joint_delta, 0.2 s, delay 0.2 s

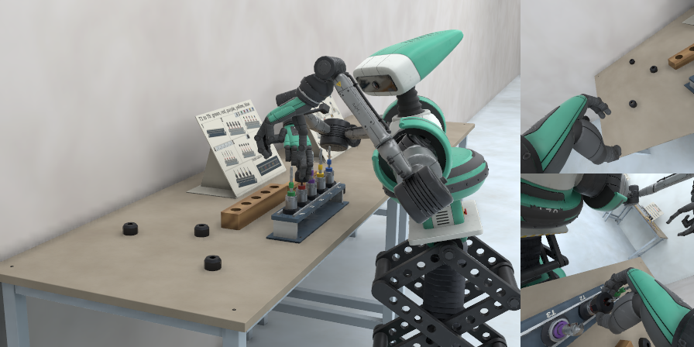R joints 86 34 -55 114 108 -88 -33, 381 -5 963, 0 0 -100, -38 92 0, 35, tips 15 21 124, 24 70 126, 6 71 125, -10 43 56, -22 42 50. L joints 140 101 -75 116 100 -102 13, 361 426 1114, 0 -1 -100, -100 9 0, 60, tips 15 -9 124, 24 -84 125, 7 -84 125, -10 -41 66, -22 -39 60. Torso joints 159. Base. Camera 87 2038 1473, 19 -95 -24, -98 -20 0

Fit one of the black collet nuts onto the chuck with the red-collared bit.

R492502496503493505495485t502527492i499487497m500487495r500500500l501499500 Lt500500500i500500500m500500500l500500500
